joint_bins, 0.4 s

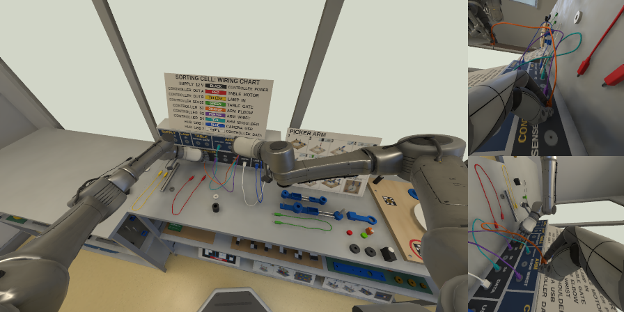R joints 66 55 -88 123 -8 -46 39, 633 -49 1063, 78 -4 -63, 21 96 20, 0, tips 17 40 134, 18 60 136, 7 48 68, -11 46 60. L joints 48 32 -39 56 114 -54 -126, 781 139 863, 60 -40 -69, 36 91 -21, 0, tips 17 -42 133, 17 -62 136, 7 -49 68, -11 -47 60. Torso joints 798. Base. Camera 136 -2 1500, 72 -3 -69, -3 -100 0

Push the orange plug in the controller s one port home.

128 128 128 129 128 127 128 0 129 128 128 128 128 128 128 128 128 128 128 128 126 130 127 134 127 131 131 1 126 146 135 124 107 137 128 128 128 128 128 128 128 128 128 128
